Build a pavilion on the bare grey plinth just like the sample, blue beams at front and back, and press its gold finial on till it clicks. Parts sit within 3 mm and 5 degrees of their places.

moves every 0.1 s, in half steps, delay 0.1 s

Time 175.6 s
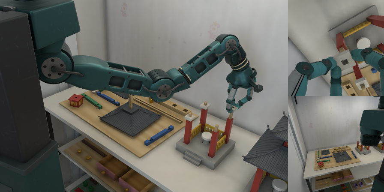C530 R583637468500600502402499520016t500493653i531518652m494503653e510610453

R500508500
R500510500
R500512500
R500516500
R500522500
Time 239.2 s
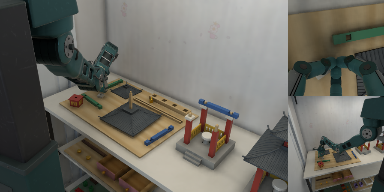C530 R447675568510597524598487513000t500492652i507504652m493504653e446624492

R500458500
R502456501
R500468500
R500484500
hold
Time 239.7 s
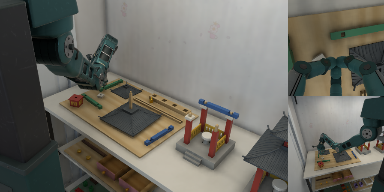C530 R447666567510597524598487513000t500492651i507504652m493504653e447623492

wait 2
Rt500495499i500500501m496502500
Rt500496499
Rt500496500m498501500
Rt500496500m500500499
hold
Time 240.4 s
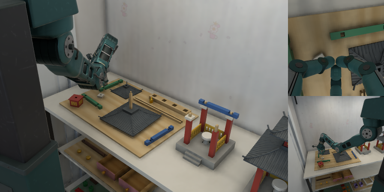C530 R447666568510597524598487513005t500488651i508504653m490506653e447623493

Rt500497500m501499500
Rt500497500
Rt500497500
Rm502499500
Rt500498500
Rt500497500
hold
Rt500497500
R500494496497506501500t500497500
